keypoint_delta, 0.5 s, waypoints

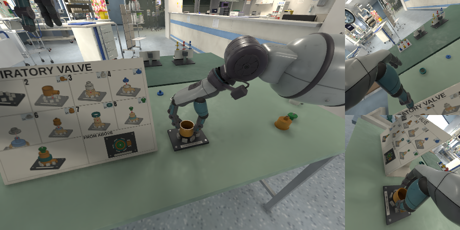R 48 312 346, 0 100 0, -94 0 33, 41, tips 21 25 153, 29 86 155, 6 87 154. L -339 25 431, -1 100 0, 27 0 -96, 119, tips 21 14 152, 30 -130 154, 6 -130 154. Base. Camera 380, 0 62 79, 100 0 0

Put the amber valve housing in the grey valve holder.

R500510500486499505514499495t501519496i500486496m500495498 L500500500 B500500500
